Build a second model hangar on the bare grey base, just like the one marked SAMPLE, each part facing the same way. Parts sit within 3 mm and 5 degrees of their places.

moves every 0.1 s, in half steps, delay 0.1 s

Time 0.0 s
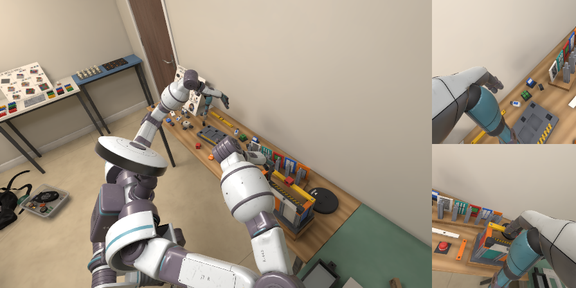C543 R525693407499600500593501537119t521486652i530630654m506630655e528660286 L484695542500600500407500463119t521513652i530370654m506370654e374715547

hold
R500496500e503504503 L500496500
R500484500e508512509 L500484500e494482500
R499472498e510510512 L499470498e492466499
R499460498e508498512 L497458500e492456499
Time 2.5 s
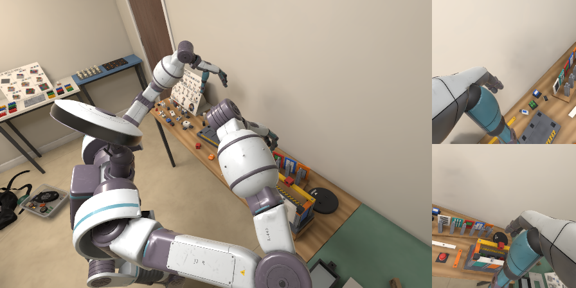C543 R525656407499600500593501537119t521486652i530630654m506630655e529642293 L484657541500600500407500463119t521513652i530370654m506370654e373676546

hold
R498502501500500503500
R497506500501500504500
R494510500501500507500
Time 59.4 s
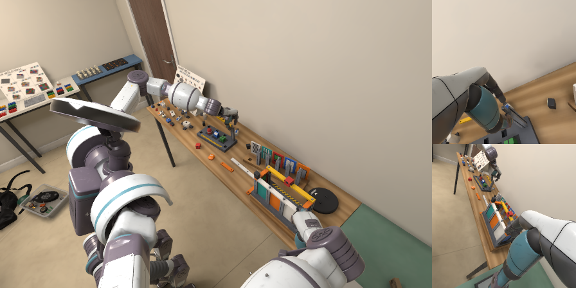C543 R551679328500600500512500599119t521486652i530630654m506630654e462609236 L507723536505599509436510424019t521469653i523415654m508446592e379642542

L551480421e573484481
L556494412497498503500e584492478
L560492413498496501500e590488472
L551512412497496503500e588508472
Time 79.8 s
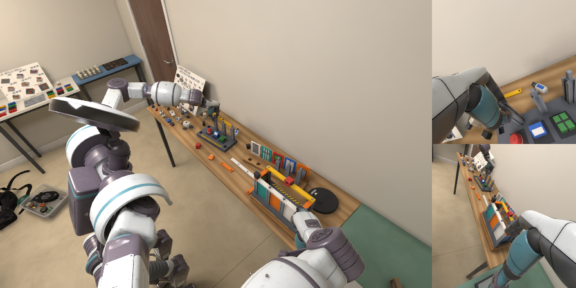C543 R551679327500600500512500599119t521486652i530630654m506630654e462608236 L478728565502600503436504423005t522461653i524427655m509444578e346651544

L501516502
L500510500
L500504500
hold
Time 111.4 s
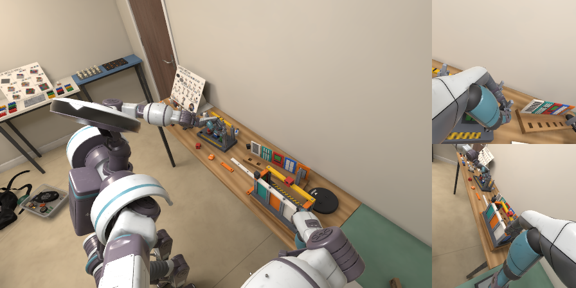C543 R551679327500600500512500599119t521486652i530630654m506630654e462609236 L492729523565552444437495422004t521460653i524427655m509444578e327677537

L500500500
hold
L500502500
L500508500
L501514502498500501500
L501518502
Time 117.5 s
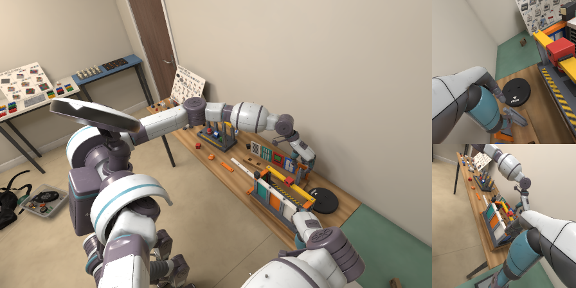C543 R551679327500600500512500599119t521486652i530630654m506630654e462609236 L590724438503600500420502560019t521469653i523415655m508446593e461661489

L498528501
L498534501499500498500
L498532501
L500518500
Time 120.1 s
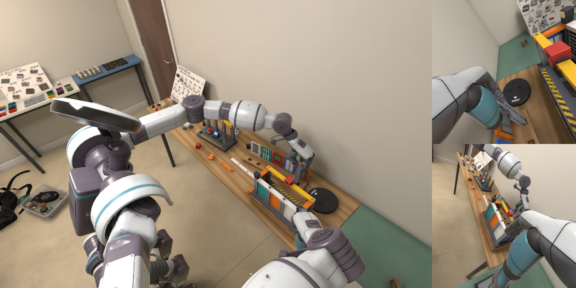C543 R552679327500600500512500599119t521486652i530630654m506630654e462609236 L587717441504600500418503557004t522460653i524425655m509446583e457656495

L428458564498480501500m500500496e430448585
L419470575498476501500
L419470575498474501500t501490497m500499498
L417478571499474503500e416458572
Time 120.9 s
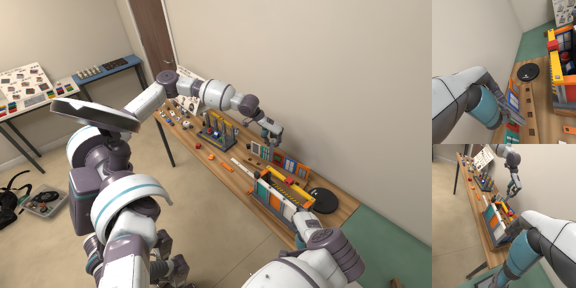C543 R551679327500600500512500599119t521486652i530630654m506630654e462609236 L555705469505600502404504527004t522460653i524425655m509445579e427637523

L419474575499474503500e410472544
L418476573501476502500e410476539
L420472572501476502500e408474534
L420472572501474502500e408476529
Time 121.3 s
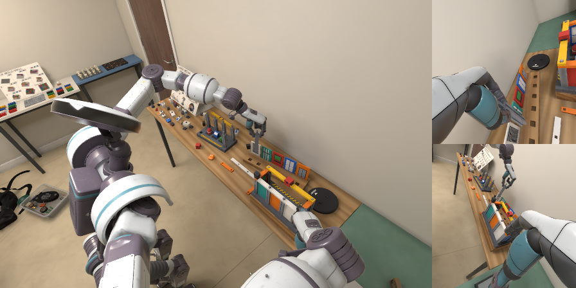C543 R551679327500600500512500599119t521486652i530630654m506630654e462609236 L535699487505600502400505506004t522460653i524425655m509445579e402630534

L418478573501474502500e411486526
L421474574501474502500e407486523
L419474575499476503500e410486518
L419478575499476503500e412494514
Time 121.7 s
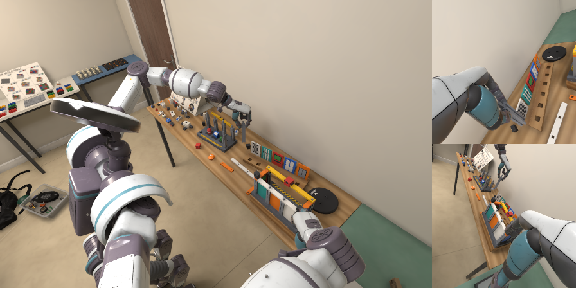C543 R551679327500600500512500599119t521486652i530630654m506630654e462609236 L520695501505600503401505488004t522460653i524425655m509445579e387628539

L421472574501474502500e409494511
L418476573501474502500e412500508
L420474572501474502500e413502505
L421472574501476502500e418502501
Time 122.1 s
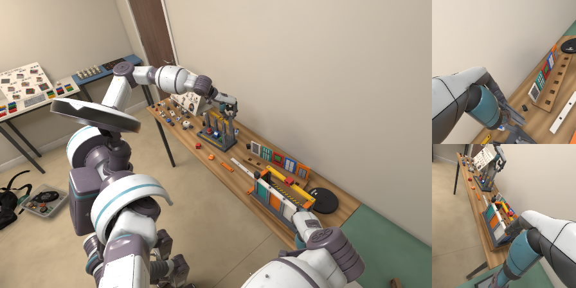C543 R551679327500600500512500599119t521486652i530630654m506630654e462609236 L500689518504600503406505468004t522460653i524425655m509445579e362628542

L421474574501476502500e414502498
L421474574501474502500e415504496
L420476572501474502500e421508493
L421474574501474502500e424512492
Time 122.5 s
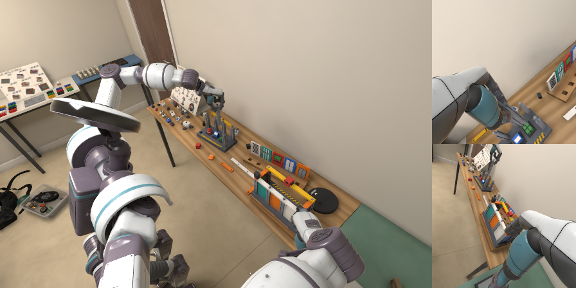C543 R551679327500600500512500599119t521486652i530630654m506630654e462609236 L483684534503600503413505451004t522460653i524425655m509445579e344629541

L419474575501474502500e425512489
L419476575501476502500e431512487
L421478574501476502500
L423490573501474502500
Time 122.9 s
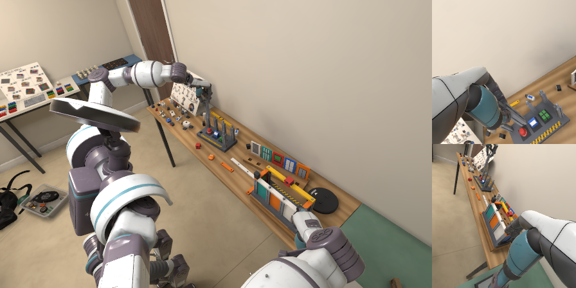C543 R551679327500600500512500599119t521486652i530630654m506630654e462609236 L467679548503600504422505437004t522460653i524425655m509445579e331632539

L426506570501476502500
L438538558501480502500
L454566544501484502500
L473584527501490502500e478522494
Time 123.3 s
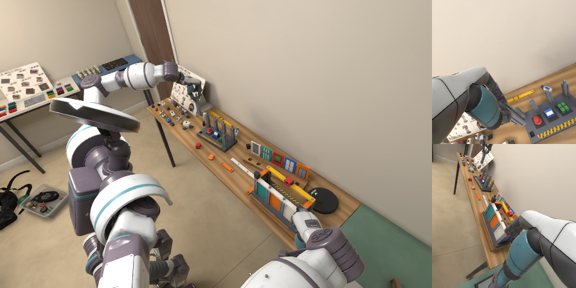C543 R551679327500600500512500599119t521486652i530630654m506630654e462609236 L452684561502600504434504425004t522460653i524425655m509445579e319638536

L489590514e490514498
L497590503
L498592501
L498592501
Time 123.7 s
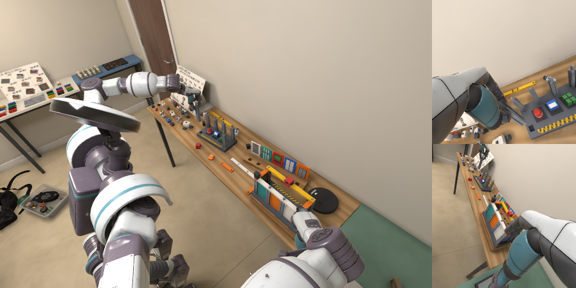C543 R551679327500600500512500599119t521486652i530630654m506630654e462609236 L450703564501600504436504423004t522460653i524425655m509445579e316643536

L500590500
L500580500
L500564500t502490497m500499500e506510504
L500536500e505500502
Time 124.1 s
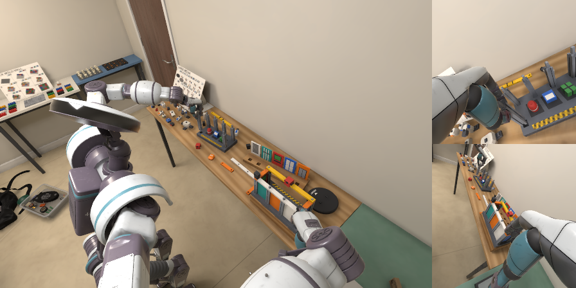C543 R551679328500600500512500599119t521486652i530630654m506630654e462609236 L450723564501600504436504423004t522460653i524425655m509445578e318648537

hold
hold
hold
L497506497503500497500
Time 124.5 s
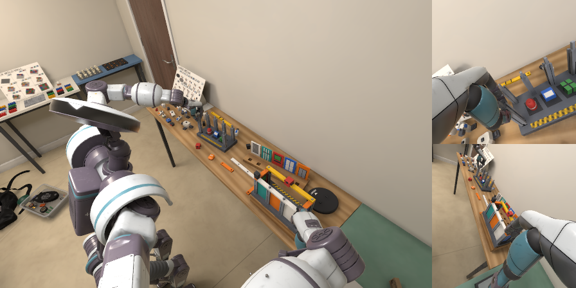C543 R551679327500600500512500599119t521486652i530630654m506630654e462609236 L450724564501600504436504423005t522460653i524425655m509444578e318647537

L493510499505500496500
L493510499
L497506499502500499500
L499508498
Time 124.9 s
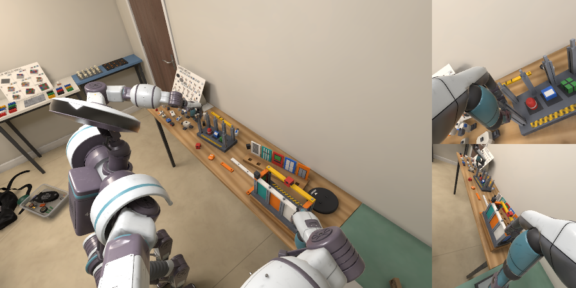C543 R551679327500600500512500599119t521486652i530630654m506630654e462609236 L449726564503600507436507423005t522460653i524425655m509444578e316649536

L500510500
L500508500
hold
hold
L498498501
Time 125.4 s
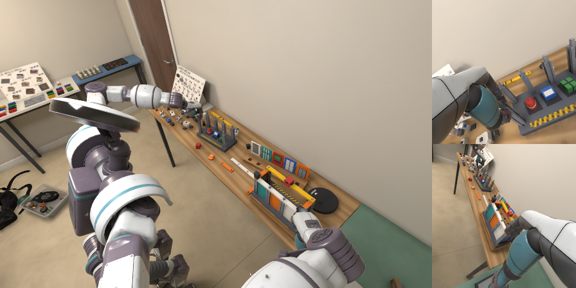C543 R551679327500600500512500599119t521486652i530630654m506630654e462609236 L449726564503600507436508424004t522459653i524425655m509444578e317649536

L498492501
L500492500
hold
hold
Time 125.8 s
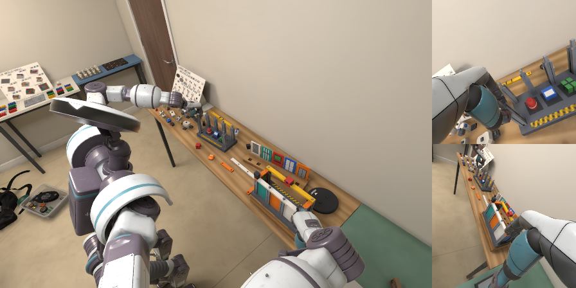C543 R551679327500600500512500599119t521486652i530630654m506630654e462609236 L449725564503600507436507423005t522460653i524425655m509444578e316649536

hold
L501500502502500499500
hold
L500502500
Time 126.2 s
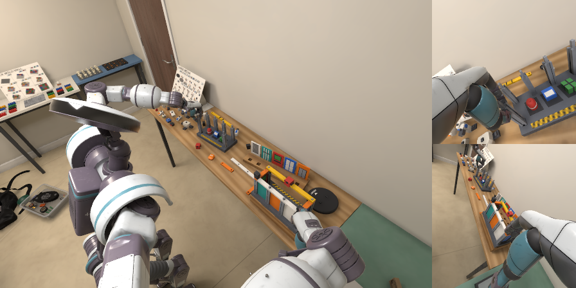C543 R551679327500600500512500599119t521486652i530630654m506630654e462609236 L449725564503600508436508424005t522460653i524425655m509444578e316649536

L500506500
L500508500
L500510500
hold
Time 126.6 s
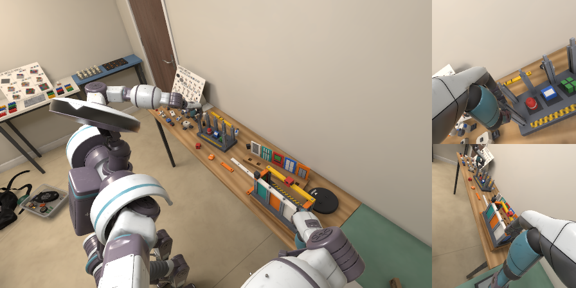C543 R551679327500600500512500599119t521486652i530630654m506630654e462609236 L449727564503600508436508424005t522460653i524425655m509444578e317649536

L500502500
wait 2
L500500500
L500502500
L500508500
L502514499
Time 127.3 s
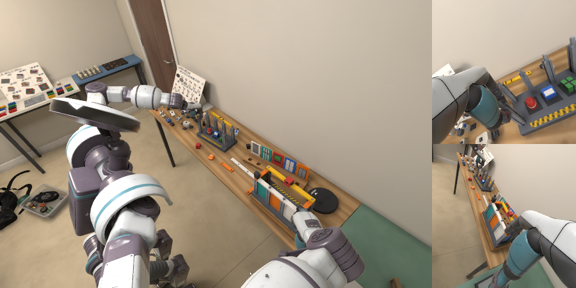C543 R551679327500600500512500599119t521486652i530630654m506630654e462609236 L449727564503600508436508424005t522460653i524425655m509444578e317649536

L502516499
L502516499
hold
hold
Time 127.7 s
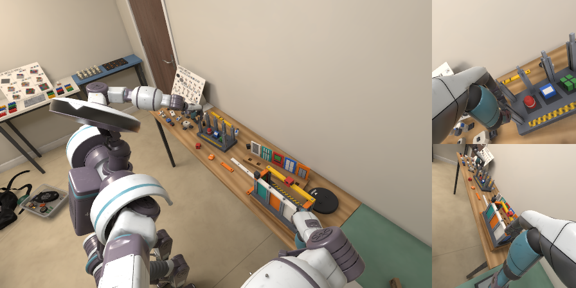C543 R551679327500600500512500599119t521486652i530630654m506630654e462609236 L449730564503600508436508424005t522460653i524425655m509444578e318650537

L499502498
hold
Lt501493498i501509497
Lt500498499i500503499
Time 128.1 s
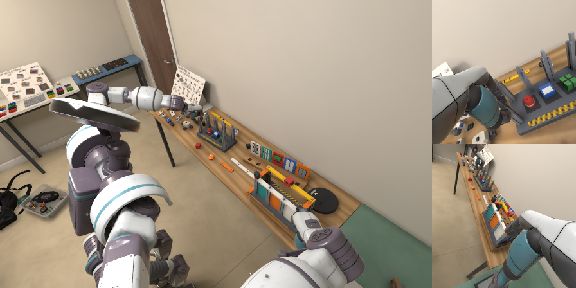C543 R551679327500600500512500599119t521486652i530630654m506630654e462609236 L449731564503600508436508424005t522460653i524426655m509444578e318650537

Lt500501500i500499500
hold
Li500499500
Lt500501500i500499500
Lt501503500i500497500
Lt500508500i499492500m500502503
Lm500501504
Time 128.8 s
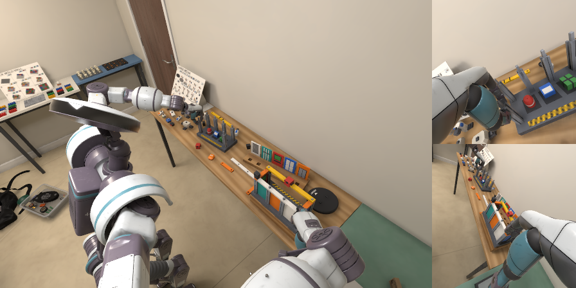C543 R551679327500600500512500599119t521486652i530630654m506630654e462609236 L449731564503600508436508424010t522463653i524422655m509444579e318650537

Li499495500m500500507
Lm500500508
Lm500500505
L500496500m500500503
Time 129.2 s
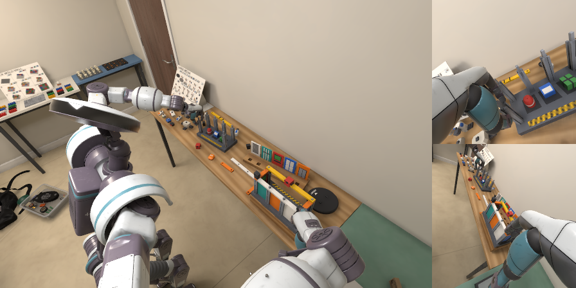C543 R551679327500600500512500599119t521486652i530630654m506630654e462609236 L449731564503600508436508424019t522469653i523415655m509445586e318650537

L500474500m500500503
L500450500
L500440500m500500503
L500448500m500500502e493484499
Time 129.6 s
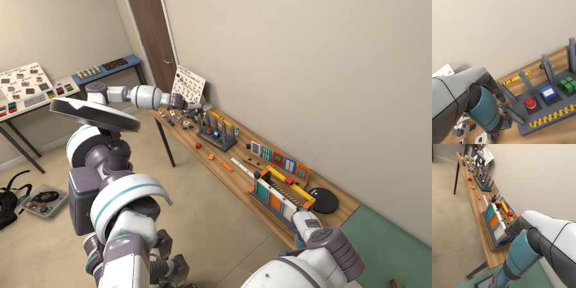C543 R551679327500600500512500599119t521486652i530630654m506630654e462609236 L450725564504600508436508424019t522469653i523415655m509445590e316649536

L501468502m500500502
L501488502
hold
hold
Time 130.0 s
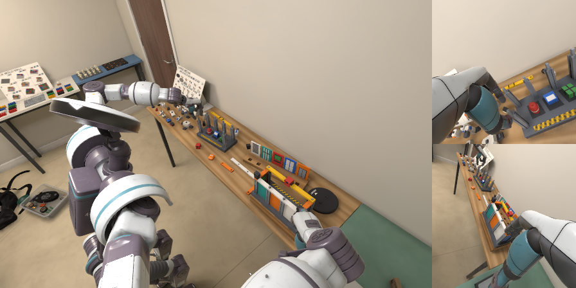C543 R551679327500600500512500599119t521486652i530630654m506630654e462609236 L449718564503600508436508424019t522469653i523415655m509446593e315647536

hold
Lt500504501i500494501m500500504
Lt499518503i500479502m499495525
Lt500533502i503468501m497469551
Lt500535498i505469498m497442552
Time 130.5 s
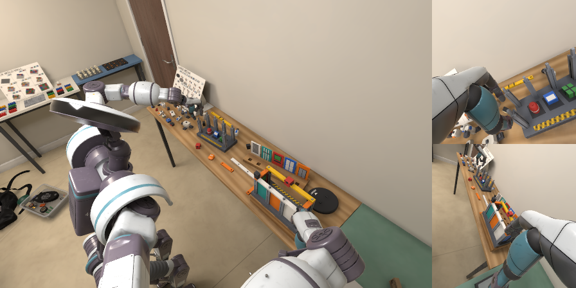C543 R551679327500600500512500599119t521486652i530630654m506630654e462609236 L449718564503600508436508424029t521475654i523406656m509446602e315647536

Lt501526496i506480497m499433532
Li504487497
Lm500478501
hold
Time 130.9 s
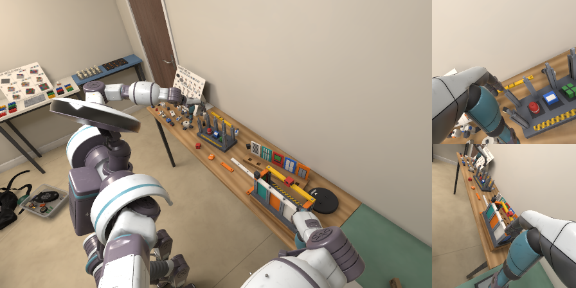C543 R551679327500600500512500599119t521486652i530630654m506630654e462609236 L449718564503600508436508424119t522513652i529372654m506374655e316647536

hold
hold
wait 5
L512480493t500494501i500506501m500503499
L525464483t500490501i500509501m500506499
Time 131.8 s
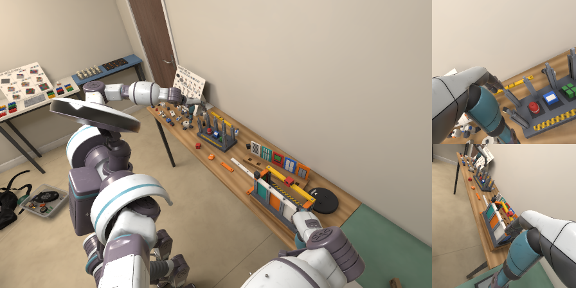C543 R551679327500600500512500599119t521486652i530630654m506630654e462609236 L449718564503600508436508424119t522514652i529370653m506369655e315647536

L543470468t500488501i500511501m500509500
L556492458t499489500i500510500m500510500
L567502453t499490500i500510500m500511500e574480520
L570504454498500501500t500490500i501510500m500510500e580478519
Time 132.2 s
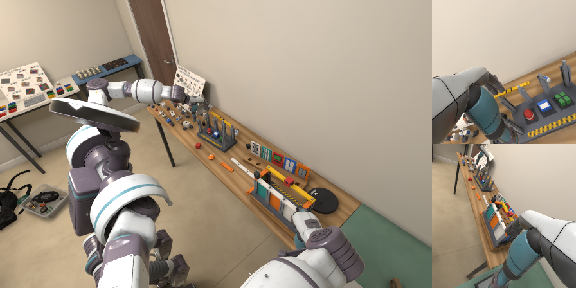C543 R551679327500600500512500599119t521486652i530630654m506630654e462609236 L458713558504600508436508424099t522500653i529383655m506379654e323645538

L567502453t500489500i501510500m500510500e577478517
L565502454t500489500i500511500m500511500e578482514
L567500453t500490500i500511500m500511500e579484511
L567502453500498500500t500490500i500511500m500511500e585486509
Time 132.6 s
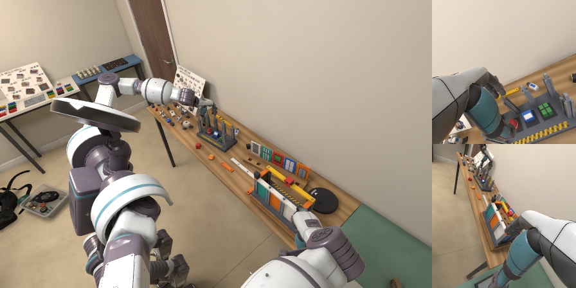C543 R551679327500600500512500599119t521486652i530630654m506630654e462609236 L472713548503600507436507423072t521487653i530397655m506393654e340640542

L567504453t500491500i500511500m500511500e584490507
L567502453t500492500i500511500m500511500e582490503
L565504454t500491500i500511500m500511500e581490500
L567502453498500501500t500491500i500505500m500510500e580490498
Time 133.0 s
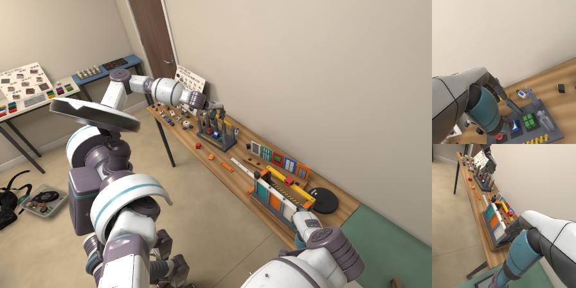C543 R551679327500600500512500599119t521486652i530630654m506630654e462609236 L489714536503600507437507423043t521475653i530413655m506409654e362637543

L567502453t500490500i500505500m500510500e583492494
L567502453t500497500i500504500m500505500e579492492
L567502453t500496500m500504500e581496486
L567502453t500498499i500503499m500501500e579496487
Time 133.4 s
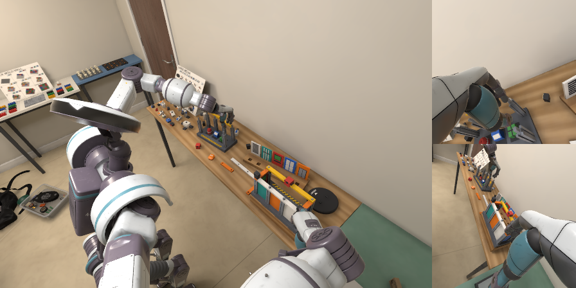C543 R551679327500600500512500599119t521486652i530630654m506630654e462609237 L503715526502600506437506423026t521466653i530420655m506419654e380635541

Re500504500 L565502454t500499500i500501500m500501500e578498483
L565502454t500499500i500501500e577498482
Re499496498 L569498453499500498500t500495499i500504499m500502499e577498477
L567504453t500499500i500501500m500501500e577506475
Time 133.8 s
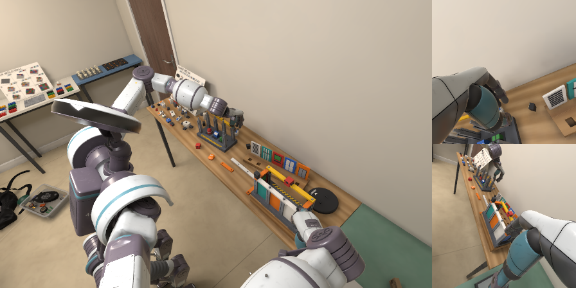C543 R551679327500600500512500599119t521486652i530630654m506630654e462609237 L517715516502600506437506423022t521464653i530422655m506420654e397635537

L568500455i500498500e575500472
L562510453i500497501e572504471
L563506455500500500500e570508470
L560512458e567512469
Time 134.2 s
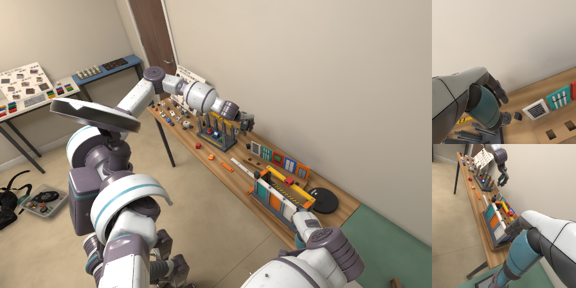C543 R551679327500600500512500599119t521486652i530630654m506630654e462609236 L530716508503600505437506422021t521463653i530421654m506421654e409635533

L548526466e554520474
L535536476e540520481
L517546488e526526489
L507542495e515520494
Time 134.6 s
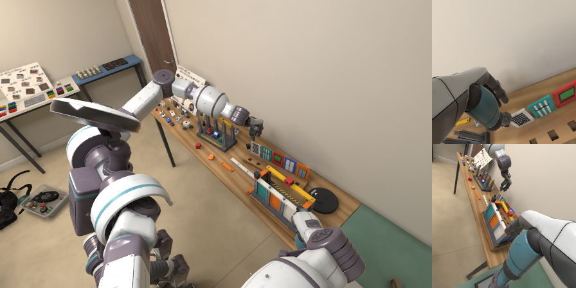C543 R551679327500600500512500599119t521486652i530630654m506630654e462609236 L541722500502600505437505422022t521463653i530421655m506421654e423640526

L503524501e505512498
hold
hold
hold
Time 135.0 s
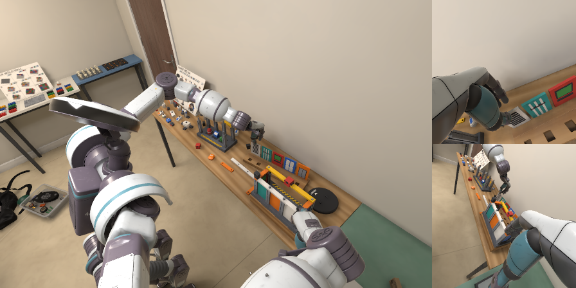C543 R551679327500600500512500599119t521486652i530630654m506630654e462608236 L542726500502600505437505422022t521463653i530421655m506421654e423642526

hold
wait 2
L498500501
hold
hold
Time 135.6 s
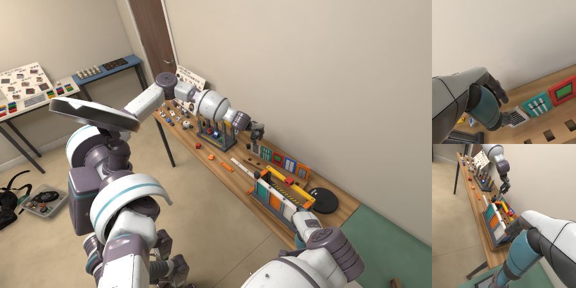C543 R551679327500600500512500599119t521486652i530630654m506630654e462608236 L541726500502600505437506422022t521463653i530421655m506421654e423642526

hold
L500518500
L500536500
L500546500
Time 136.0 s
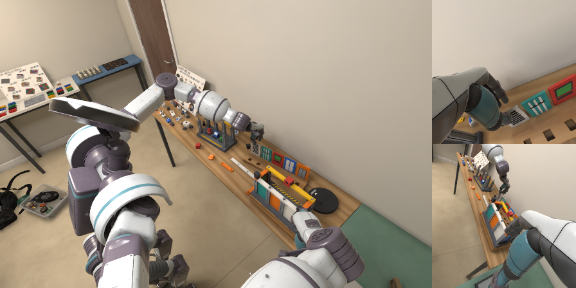C543 R551679327500600500512500599119t521486652i530630654m506630654e462608236 L541729500502600505437505422022t521463653i530421655m506421654e423642526

L500544500e504524500
L500546500e509518496
L500540500
L502520499499498498500
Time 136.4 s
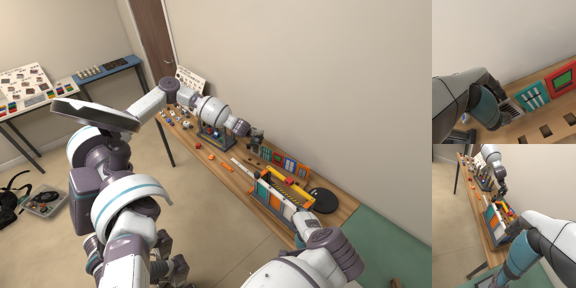C543 R551679327500600500512500599119t521486652i530630654m506630654e462609236 L542739500503600505437506422022t521463653i530421655m506421654e425648526

hold
L500500500500500500500
hold
hold
L499500503500502500500
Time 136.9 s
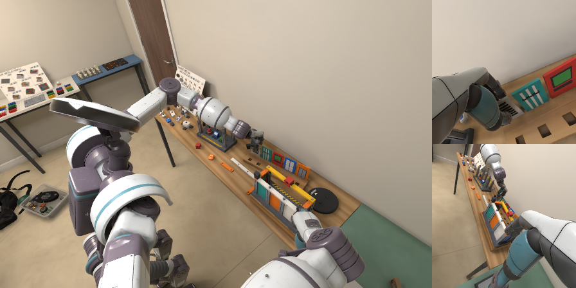C543 R551679327500600500512500599119t521486652i530630654m506630654e462609236 L541740500502600505438505422022t521463653i530421655m506421654e425649526

L498500505
L497500503500502500500
L498500501
hold
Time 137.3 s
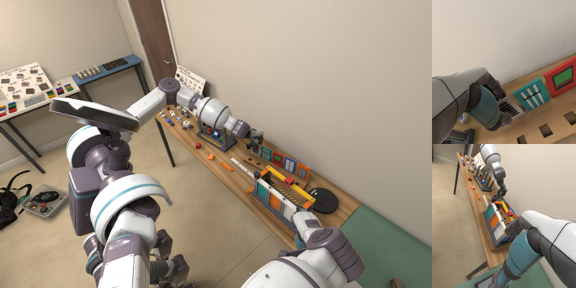C543 R551679327500600500512500599119t521486652i530630654m506630654e462609236 L541740500502600505436505423022t521463653i530421655m506421654e424649526

hold
L504500498
L505502496
hold
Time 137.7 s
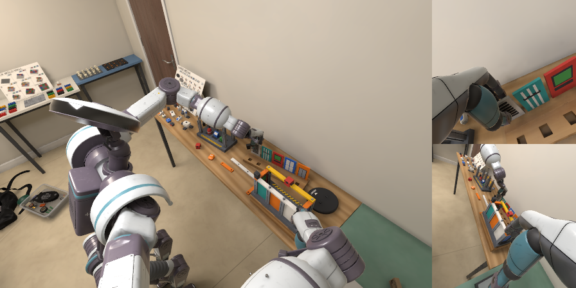C543 R551679327500600500512500599119t521486652i530630654m506630654e462609236 L541740500503600505436505423022t521463653i530421655m506421654e424649526

hold
hold
L500482500
L500464500
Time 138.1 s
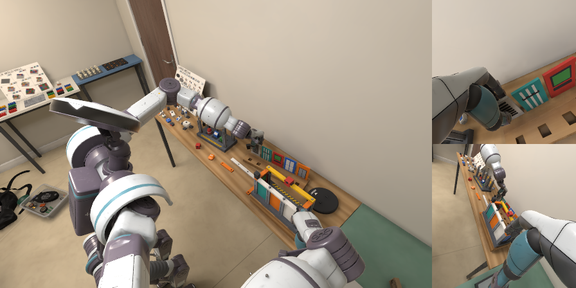C543 R551679327500600500512500599119t521486652i530630654m506630654e462609236 L542739500502600505436505423022t521463653i530421655m506421654e424649526

L500452500e493474503
L499452498e493472503
L500454500e497468499
L500462500e496476500
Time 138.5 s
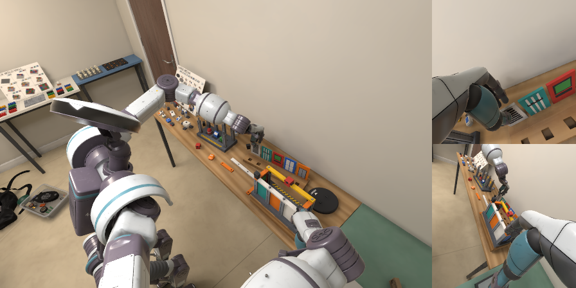C543 R551679327500600500512500599119t521486652i530630654m506630654e462609236 L542731499503600505436505423022t521463653i530421655m506421654e423645526

L502474499
hold
hold
hold
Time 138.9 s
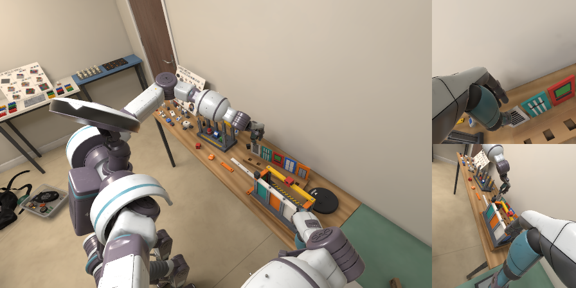C543 R551679327500600500512500599119t521486652i530630654m506630654e462609236 L542726499503600505436505423022t521463653i530421655m506421654e423642526

L511484491
L526470475
L552476453500498500500e550490465
L567496443e572500449
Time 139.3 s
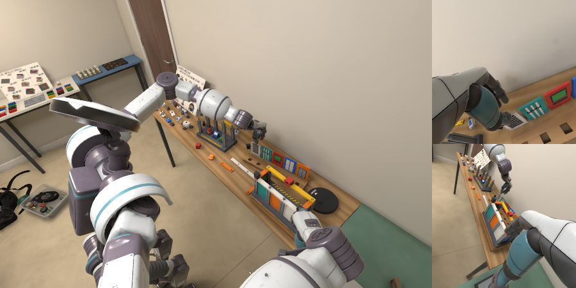C543 R551679328500600500512500599119t521486652i530630654m506630654e462609236 L547722495503600504437505423022t521463653i530421655m506421654e428640523

L557516451
L536528471500498500500
L513524490
L504506498
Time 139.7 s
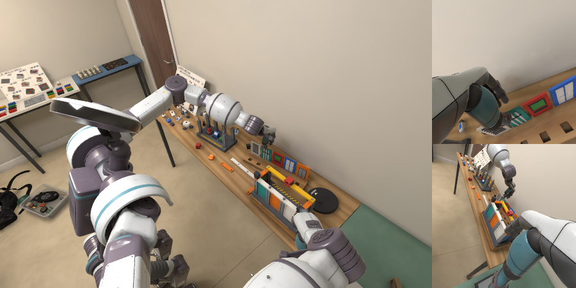C543 R552679327500600500512500599119t521486652i530630654m506630654e462609236 L556726487502600504438504422022t521463653i530421655m506421654e437643516

hold
hold
hold
L500502500
